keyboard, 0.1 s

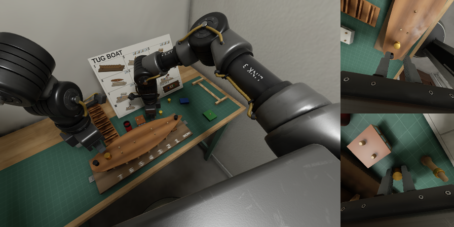R -89 585 436, 1 100 0, -9 0 100, 20. L -227 413 195, 1 100 0, 76 -1 -65, 31. Base. Camera 599, 0 79 61, 100 0 0

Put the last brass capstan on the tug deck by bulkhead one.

R> r16 x20
